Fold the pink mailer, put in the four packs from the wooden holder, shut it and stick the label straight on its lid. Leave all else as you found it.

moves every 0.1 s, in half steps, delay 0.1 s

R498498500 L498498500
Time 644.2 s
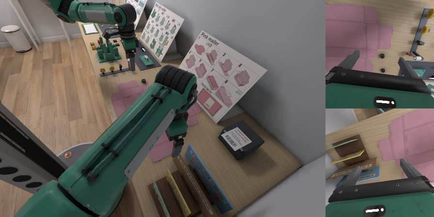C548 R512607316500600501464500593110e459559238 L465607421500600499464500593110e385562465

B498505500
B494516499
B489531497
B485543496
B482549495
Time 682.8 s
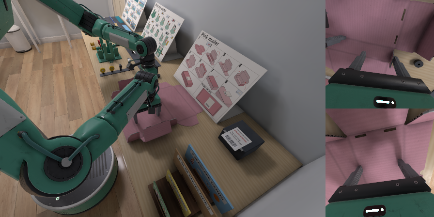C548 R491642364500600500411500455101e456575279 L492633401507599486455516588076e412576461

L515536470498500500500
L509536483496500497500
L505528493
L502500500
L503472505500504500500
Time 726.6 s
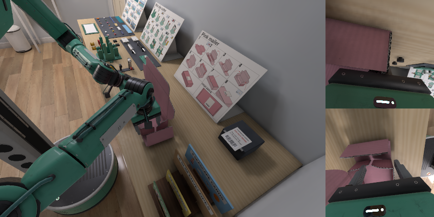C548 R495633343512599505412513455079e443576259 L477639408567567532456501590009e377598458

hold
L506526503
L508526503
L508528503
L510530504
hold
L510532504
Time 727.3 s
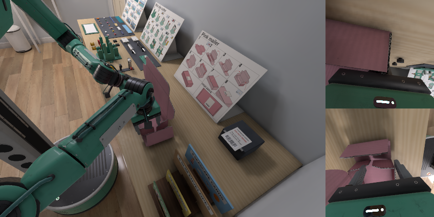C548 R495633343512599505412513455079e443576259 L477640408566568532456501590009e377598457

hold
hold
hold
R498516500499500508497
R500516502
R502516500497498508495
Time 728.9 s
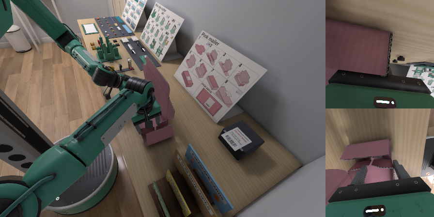C548 R495633343512599505412513454073e444576260 L478639409571562534456501590009e376599457

hold
L508526501508500489505
L504520499504502499500
L504510499502500502500e506496501
L502498498502498502500
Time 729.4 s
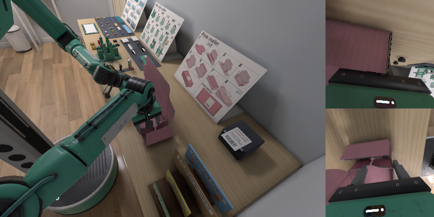C548 R495633343511599505412512454073e444576260 L477639408568567531458501591014e376599458

L502492498504498499500
L500492500
L500500500
L500508500
L500516500
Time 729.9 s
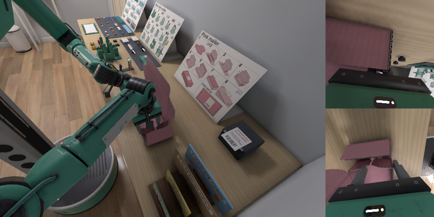C548 R495633343511599505412512454073e444576260 L478639408567567532457500590015e378598458

L500522500
L502528502
L502530502
L501530504502496498500
L501528506503494496500
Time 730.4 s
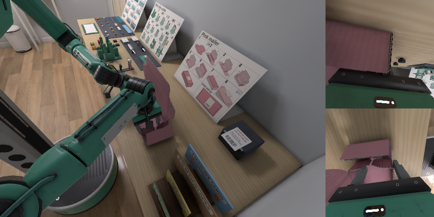C548 R495633343512599505412513454073e444575260 L477640408566568531457500590015e378598457

L501526508503492494500
L500524510505490495500
L500524510505488495500
L500522510507488493500
L500522512507488493500
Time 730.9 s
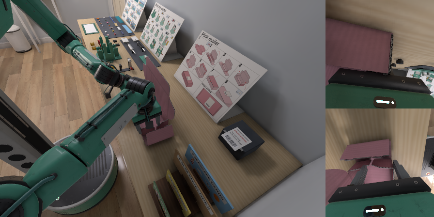C548 R495633343511599505412512454073e444576260 L477640408564570533453502588016e377599456

L500522512507486493500
L500522512509486494500
L500522512509488494500
L500522512509488494500
hold
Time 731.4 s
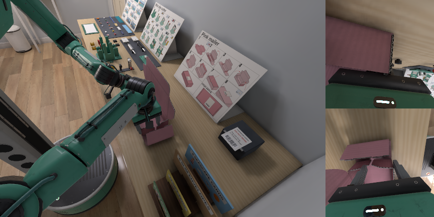C548 R495633343511599505412512454073e444576260 L477640409562570535449502586016e377599454

hold
R502516500 L503514509512494490500e503502496
R504514501 L505508509515496484500e502500500
L505506509513498484500
R502514500 L505510507513498486500
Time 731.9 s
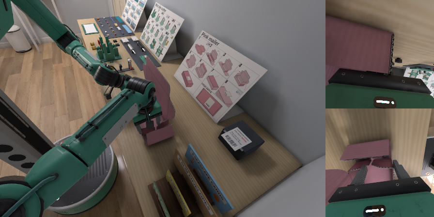C548 R495633344511599505412512454072e444576260 L477639409565567537450501586014e377599455

L505516507510498488500
L503524507510498490500
L503528507510496490500
L503532507508496489500
L503534507
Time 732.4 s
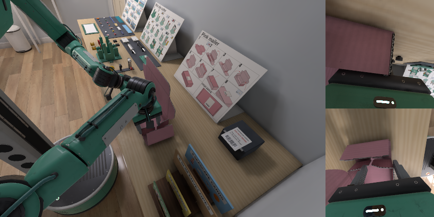C548 R495633343511599505412512454072e444576260 L477639409568563538450501587014e377599455

L503536509
L503536509
L503536509510496490500
hold
hold
L503526507510498490500
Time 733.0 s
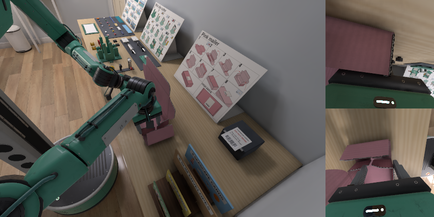C548 R495633343511599505412512454073e444576260 L477639409567564537450502587014e377599455

L503520507510498492500
L503512507507498493500
L503506505507500493500
R502512500 L503502505
R502508500499502504503
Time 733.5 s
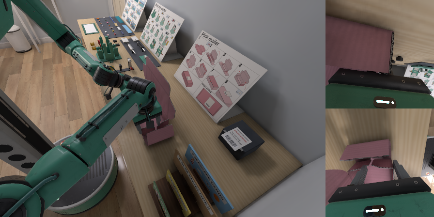C548 R496633343511599505412512454073e444576260 L477639409567564537451500587014e377599455

R502506500
R502504500 L501506504
hold
hold
hold
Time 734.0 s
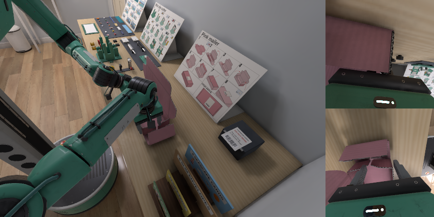C548 R496633344510599505412511454075e444576260 L478638409568563538451500587014e377599455

hold
hold
hold
L499508506503500505503
L497508508506502513500
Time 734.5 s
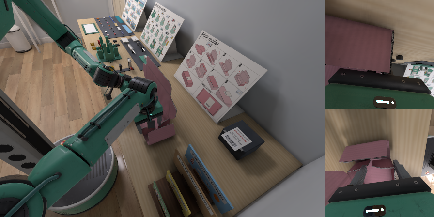C548 R496633344510599505412511455075e444576260 L478638409568563538451500587016e377599455

L499512508507504517500
L500514510507504516500
R500508502 L500518510510504510500
R502510502 L503520509512502502500e512496500
R503512505 L503524509509502497500
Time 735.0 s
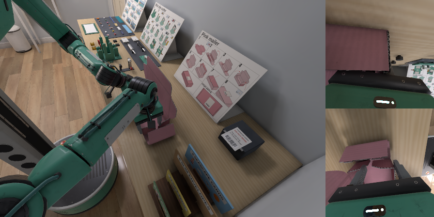C548 R496633344510599505412511455075e444576260 L477640410560569540455488589017e380598454

R505514505 L503528507507502493500
R505514505 L503528507
R505514505499500504497 L503528509
R507514505
R507514505497500504495
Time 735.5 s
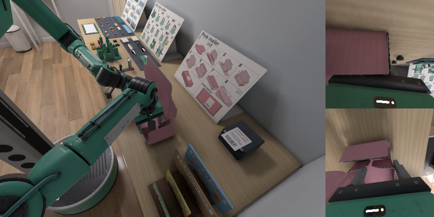C548 R497633344510599505412512455074e445576261 L478641409561569540456487589017e381598455

hold
hold
L504530511508500489500
L504534511509500485500
R504514503499500504500 L504540511511500486500
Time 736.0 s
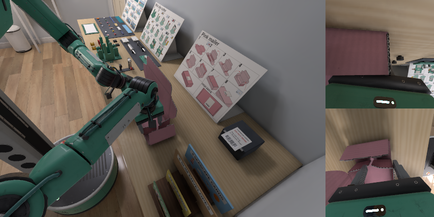C548 R497633344511599505412512455072e445576262 L478641409562568540456487589017e381598454

L504544511510500488500
hold
hold
L504544513
hold
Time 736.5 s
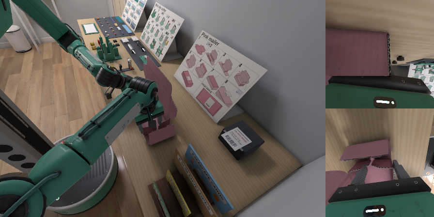C548 R497633344511599505412512454072e445576262 L478641409562568539456488589017e381598454

hold
L504534513510498488500
L504524511506498491505
L503512509500498490500
R504514503 L503500509496498487500
L503492507493498484500
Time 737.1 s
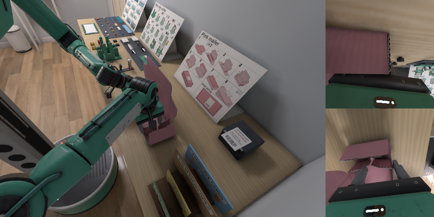C548 R497633344510599505412512454071e445576261 L478641409561570537456491589022e380598455

L503486505491498482500
L502488502494500487500
hold
hold
L500500500
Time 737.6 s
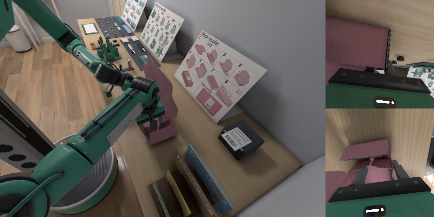C548 R498633345511599505412512454070e445576261 L478638410566567533455500589022e377599457

hold
hold
L500506500500500498491e506496503
L502512500500500498478
L502514502
R496514501497500504504 L502520502
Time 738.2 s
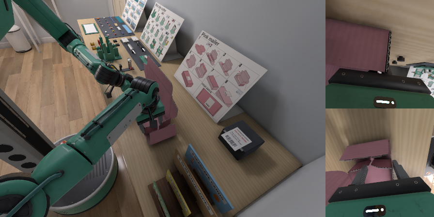C548 R498633345511599505412512454070e445576261 L478639409567566534455500589009e378598457

R493512507
R492508513499500504504
R489506514
R491500515497500504507
R492488513
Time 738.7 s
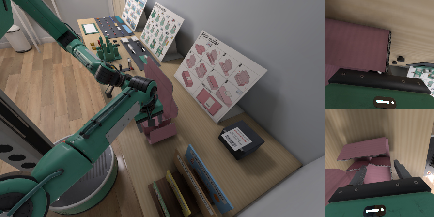C548 R496633346511599505412512455078e445576262 L479639409567566534454500589009e378598457

R497476508
R502468502
R506470499502506502500
R511472496503536505500
R514472492505568509526
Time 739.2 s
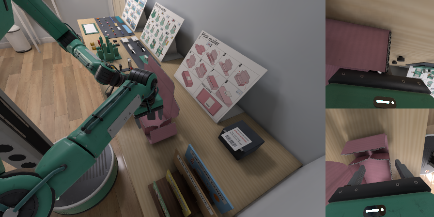C548 R496627347509599505411510456084e447576263 L479639409567566534454500589009e378598457

R519472487506584511500
R523476484506586511500
R525480484506586509500
R527484484506586509500e486524524
R529492487505586509500
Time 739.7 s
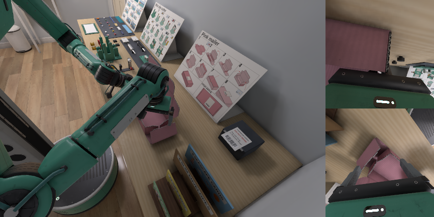C548 R502620343503600506406501535110e444581268 L479639409567566534454500589009e378598457

R530502489505586509500
R529514499505580509500
R523522506505568509500
R517520509503542505500
R511514508
